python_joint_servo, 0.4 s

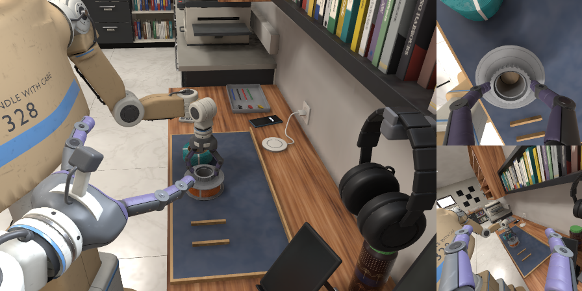R joints 46 77 -35 111 -25 51 -169, 378 -228 590, 16 98 -7, 90 -17 -39, 126, tips 0 -74 146, 0 74 147. L joints 16 8 34 73 -73 -93 -143, 345 405 90, 0 0 -100, 100 -1 0, 66, tips 0 44 146, 0 -39 146. Torso joints 653. Base. Camera 532 -587 850, -12 83 -54, 99 15 1
right.servo_j([0.799, 1.350, -0.612, 1.932, -0.440, 0.882, -2.948])
right.gripper.move(0.126)
right.move_thumb(0.000, -0.074, 0.146)
right.move_index(0.000, 0.074, 0.147)
left.servo_j([0.283, 0.137, 0.601, 1.280, -1.268, -1.617, -2.497])
left.gripper.move(0.066)
left.move_thumb(0.000, 0.044, 0.146)
left.move_index(0.000, -0.039, 0.146)
torso.move(0.653)
base.move(0.000, 0.000, 0.000)

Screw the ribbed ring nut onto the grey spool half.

right.servo_j([0.796, 1.351, -0.612, 1.933, -0.437, 0.882, -2.949])
left.servo_j([0.309, 0.221, 0.517, 1.195, -1.446, -1.536, -2.933])
left.gripper.move(0.051)
left.move_thumb(0.000, 0.017, 0.141)
left.move_index(0.000, 0.000, 0.135)
